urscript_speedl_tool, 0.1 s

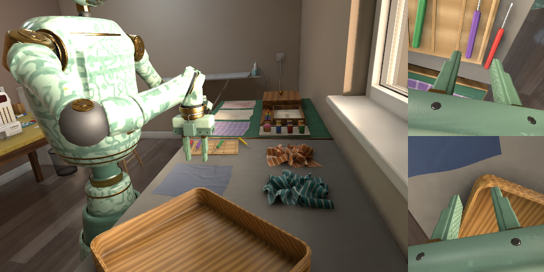R -47 304 705, -1 100 0, 96 0 -28, 39. L -67 334 1172, 0 100 0, -99 0 15, 39. Base. Camera 454, -3 33 95, 100 8 0

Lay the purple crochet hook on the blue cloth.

speedl(in_tool([0.000, 0.000, 0.000, 0.00, 0.00, 0.00]), a=5) # right
rq_move(165) # right
speedl(in_tool([0.017, -0.015, 0.070, 0.00, 0.00, 0.00]), a=5) # left
rq_move(183) # left
set_base([0.000, 0.000, 0.00])
